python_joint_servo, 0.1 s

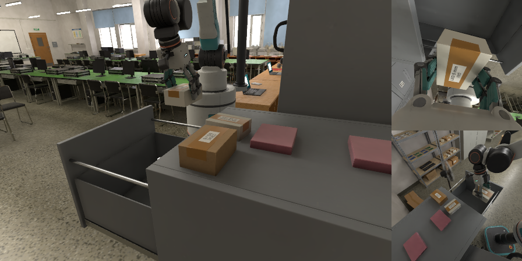R joints 34 26 123 5 110 14, 477 -272 400, -24 27 -93, -73 -69 -1, 79. Torso joints 455. Camera 1213 -449 569, -89 26 -38, 29 96 -3
arm.servo_j([0.591, 0.454, 2.139, 0.094, 1.925, 0.238])
arm.gripper.move(0.079)
torso.move(0.455)

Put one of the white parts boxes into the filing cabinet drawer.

arm.servo_j([0.659, 0.495, 2.218, 0.065, 1.931, 0.157])
arm.gripper.move(0.076)
